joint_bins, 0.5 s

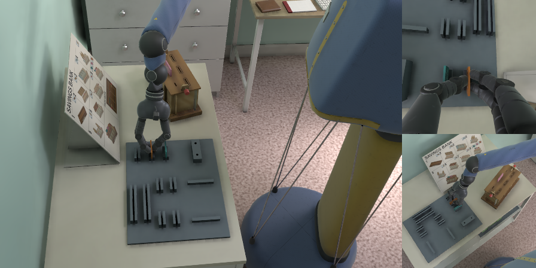R joints 76 19 -97 99 -57 -10 154, 677 178 856, 1 40 -92, 98 18 9, 0, tips 0 -12 175, 15 9 178, -15 9 177. Torso joints 789. Camera 466 1281 2110, 3 -69 -73, -99 -10 6

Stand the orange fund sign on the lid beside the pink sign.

132 129 132 132 123 130 133 0 128 131 126 128 125 126 128 125 127 128
